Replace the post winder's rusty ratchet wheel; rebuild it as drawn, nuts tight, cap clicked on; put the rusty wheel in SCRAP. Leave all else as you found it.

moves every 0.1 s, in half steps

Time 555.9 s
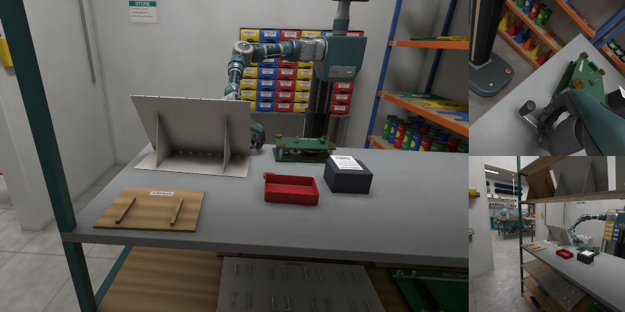C523 R526606531500600499600500510015t515530625i524562625m507559625r490541561l479540555e512516594

R502442504
R504434502r500500497l500501498
R504434502502500500500
R508434500
R514436499r499501498l500501498
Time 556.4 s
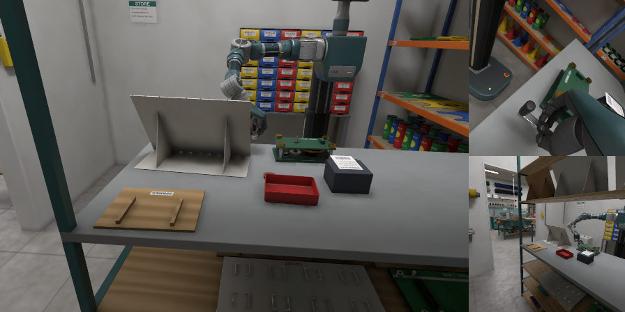C523 R527590531500600499599500510015t515530625i524562625m507559625r491540558l479541553e510513600

R526440493
R541448490
R565460481500502500500r500502499
R583474474
R596486471500504500500
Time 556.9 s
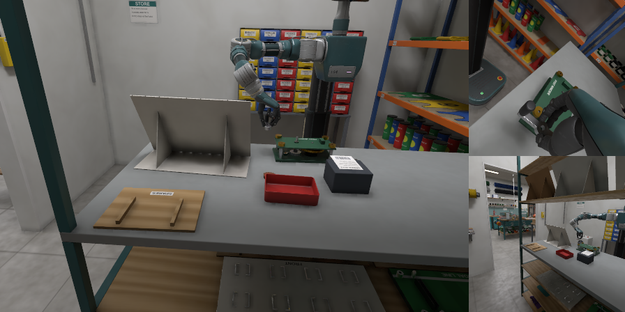C523 R542579526500600500600500509015t515530625i524562625m507559625r490543556l478542551e510511600

R600494471e510494460
R600498469e512492453
R598498469498502498500e516494453
R587498475
R571498482500504500500
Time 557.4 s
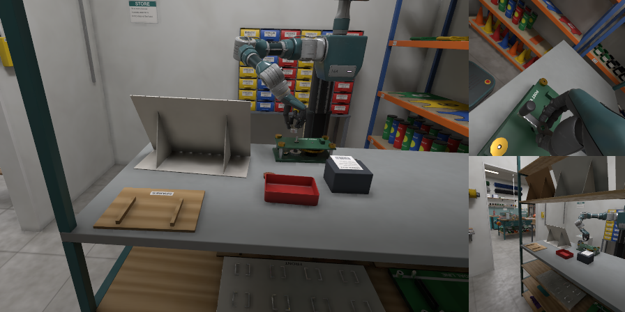C523 R566579519500600500600500507015t515530625i524562625m507559625r490543556l478542551e514510588

R547504488500502500500
R522510495
R508508500
R502502502
hold
hold
